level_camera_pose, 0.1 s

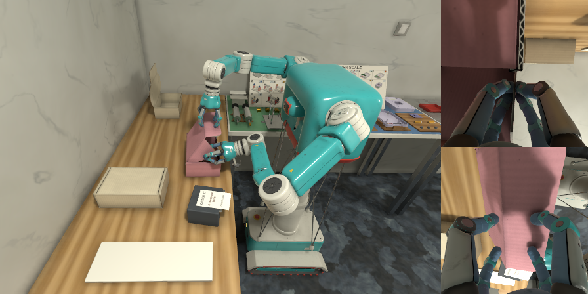R -37 470 834, -10 99 -1, 77 7 -63, 62, tips 0 -37 123, 38 0 123, 0 38 123, -38 0 123. L -42 581 736, -95 31 -1, 23 69 -69, 1, tips 0 7 122, 6 0 123, 0 -7 122, -8 0 122. Base. Camera 692, 2 59 81, 100 -3 0
R491618458490599499577507437062t500500500i500500500m500500500r500500500 L489645434405531499523569431001t500500500i500500500m500500500r500500500 B500500500

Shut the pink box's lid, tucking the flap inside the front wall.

R490622459486599499577510437061 L489645434405531499523569431000t502478484i464500466m504534467r532500472
